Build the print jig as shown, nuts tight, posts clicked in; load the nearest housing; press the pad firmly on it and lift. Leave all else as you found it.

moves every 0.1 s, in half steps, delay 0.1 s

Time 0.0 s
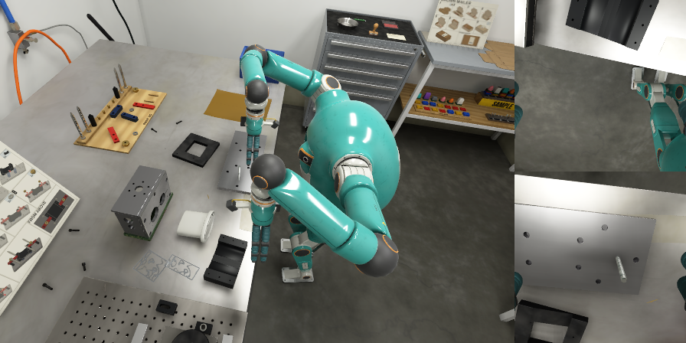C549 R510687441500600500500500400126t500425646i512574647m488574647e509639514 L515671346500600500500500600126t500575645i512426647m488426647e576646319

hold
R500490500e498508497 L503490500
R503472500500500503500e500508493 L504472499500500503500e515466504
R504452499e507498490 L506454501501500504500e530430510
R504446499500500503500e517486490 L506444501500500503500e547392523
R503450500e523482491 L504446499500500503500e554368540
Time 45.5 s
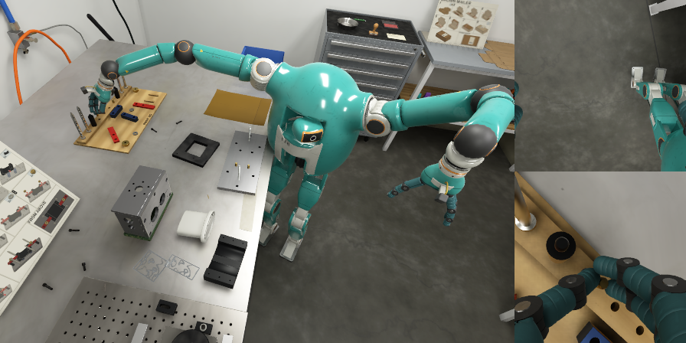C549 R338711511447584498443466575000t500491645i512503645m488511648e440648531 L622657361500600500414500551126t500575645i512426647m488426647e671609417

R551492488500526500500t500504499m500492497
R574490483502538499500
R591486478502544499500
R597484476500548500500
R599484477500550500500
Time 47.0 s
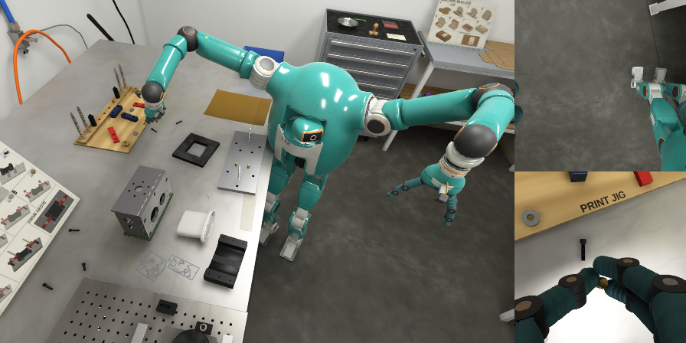C549 R410703495480584550555467577000t500491646i512503645m488511647e443636535 L622657361500600500414500551126t500575645i512426647m488426647e671608418

R599500477500552497500
R601500478500552497500
R601502478499552496500
R601504478499552496500
R599504477500552497500e498496487
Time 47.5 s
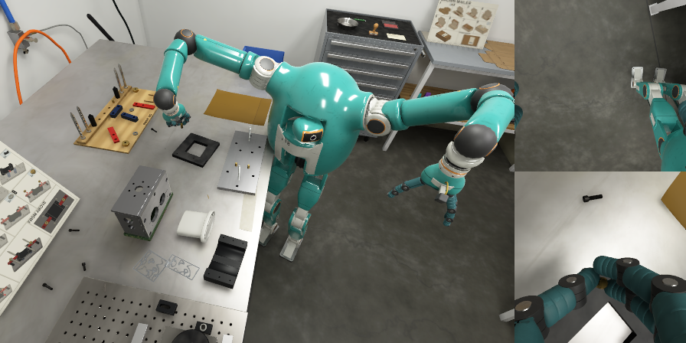C549 R437703489505585553584468543000t500491646i512503645m488511647e442637530 L622657361500600500414500551126t500575645i512426647m488426647e671608418

R598506478500550497500
R601506478499552496500
R599504479499552496500
R599510479499552496500
R601512478499552496500
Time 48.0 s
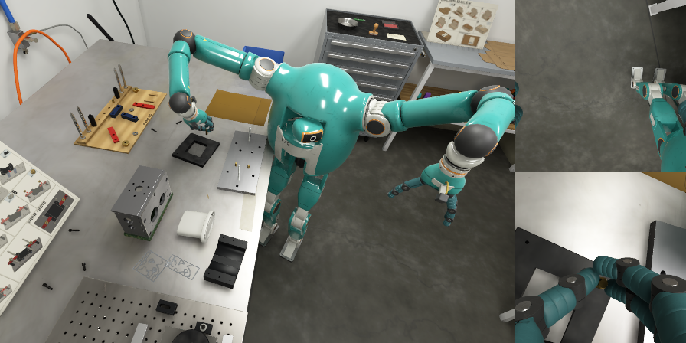C549 R464705483529585545595467501000t500491646i512503645m488511647e441636528 L622657361500600499414500551126t500575645i512426647m488426647e671609417

R601512478499552496500
R601512478498552497500
R599512479498552497500
R593514481499548496500
R565524487499534496500e500502493
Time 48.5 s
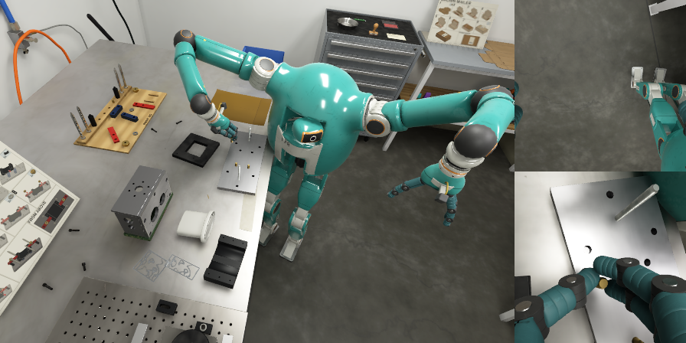C549 R491708477546585526585467458000t500491646i512503645m488511647e441637529 L622657361500600500414500551126t500575645i512426647m488426647e671609417

R531534492498518497500
R511526495
R504512499
hold
hold
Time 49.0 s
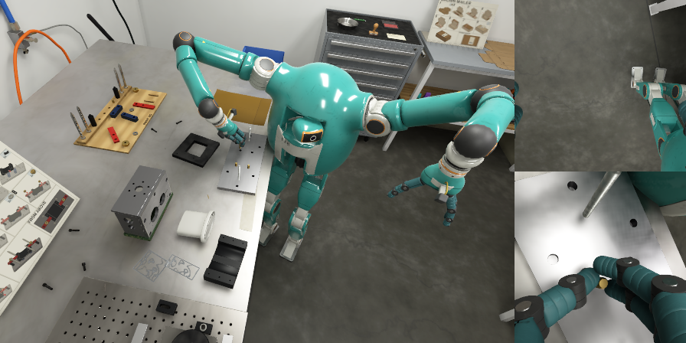C549 R498714476550584520579465449000t500491646i512503645m488511647e441638528 L622657361500600500414500551126t500575645i512426647m488426647e671609417

R500506497
R501514494
R500518497
R500516500
R500516500
R500516500
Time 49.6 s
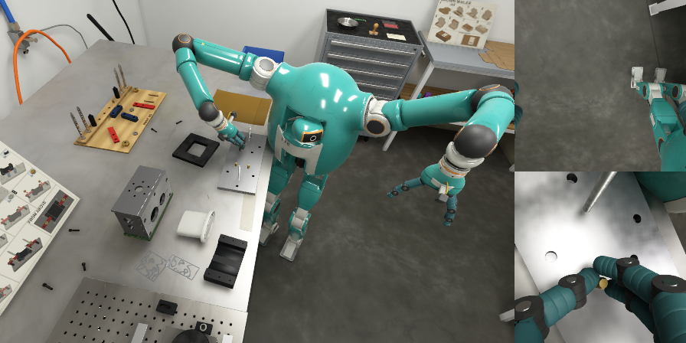C549 R498717475550584520578465449000t500491646i512503645m488511647e440640526 L622657361500600500414500551126t500575645i512426647m488426647e671609417

R500510500
hold
hold
Rt500503499m500494498
Rt500501499m500498499
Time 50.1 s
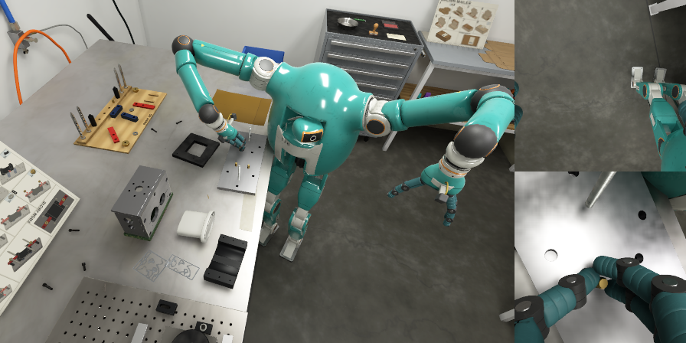C549 R498719475550584519578465449000t500491646i512503645m488511647e440641526 L622657361500600500414500551126t500575645i512426647m488426647e671609417

Rt500499500i500501500m500501500
Rt500498500i500503500m500502500
Rt500497500i500504500m500503500
Rt500496500i500505500m500504500
Rt500494499i500510501m500505499
